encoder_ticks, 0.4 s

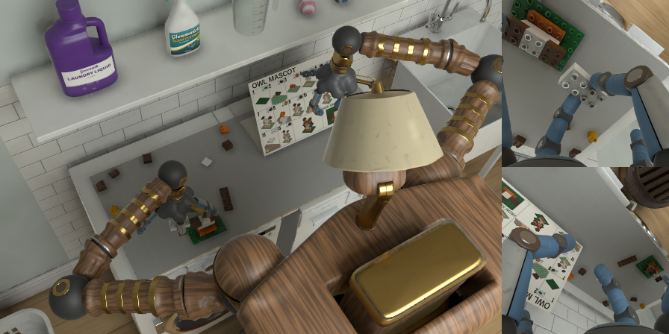R joints 71 101 -78 125 106 -94 -34, 529 -322 382, 0 0 -100, 0 100 0, 44, tips 0 -32 179, 146 0 158, 0 32 179, -146 0 158. L joints 62 72 -98 129 70 -95 55, 512 234 131, 0 1 -100, -98 21 0, 25, tips 0 22 178, 123 0 174, 0 -22 178, -123 0 173. Torso joints 408. Base. Camera -271 503 1674, 46 -31 -83, -50 -87 5
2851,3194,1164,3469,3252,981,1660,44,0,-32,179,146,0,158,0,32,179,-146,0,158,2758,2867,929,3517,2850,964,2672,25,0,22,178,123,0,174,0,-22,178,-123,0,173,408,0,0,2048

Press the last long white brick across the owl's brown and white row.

2852,3194,1165,3470,3253,981,1661,43,0,-32,179,146,0,157,0,31,178,-146,0,157,2620,2824,945,3487,2823,934,2889,10,0,1,164,117,0,176,0,10,156,-116,0,176,408,0,0,2048
